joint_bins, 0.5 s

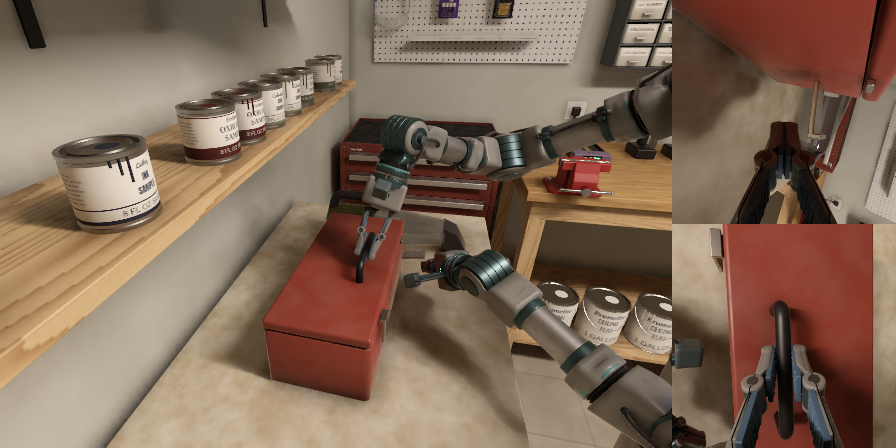R joints 50 30 -45 95 -121 86 -40, 561 -116 178, 26 35 -90, 96 -11 24, 13. L joints 18 -4 -48 88 -149 46 -112, 432 -229 73, 35 -79 -50, 20 -45 87, 0. Torso joints 529. Camera 510 508 570, 15 -87 -48, -99 -16 -2

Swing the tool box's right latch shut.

128 128 128 128 128 128 128 0 144 123 132 129 131 143 136 0 128
